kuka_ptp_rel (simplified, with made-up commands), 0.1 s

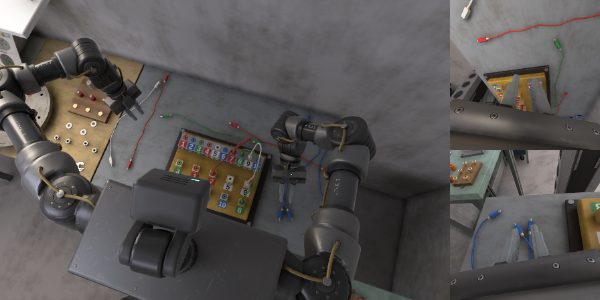R joints 75 8 -129 80 -76 35 142, 310 -202 83, -75 -20 -63, -25 97 -1, 21. L joints 83 64 -99 107 -70 9 18, 414 380 196, -13 -28 -95, 91 -42 0, 21. Torso joints 895. Base. Camera 83 -101 1238, 27 13 -95, 32 -95 -4

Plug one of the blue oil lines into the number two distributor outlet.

R: PTP_REL {A1 -0.84, A2 -0.77, A3 -0.97, A4 -2.02, A5 0.33, A6 1.09, A7 -0.60}
L: PTP_REL {A1 0.10, A2 -0.01, A3 0.04, A4 0.11, A5 -0.10, A6 0.03, A7 0.13}
